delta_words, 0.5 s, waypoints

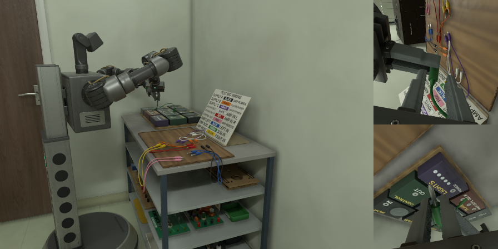R -190 278 1703, 4 86 51, -100 0 7, 14. L -209 263 1746, 44 44 -78, 3 87 50, 26. Base. Camera 501, 0 26 97, 100 0 0

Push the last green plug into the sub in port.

R left 1 down 1 away 1 tipaway 0 close 13 L right 6 down 4 near 6 tipaway 0 B500500500
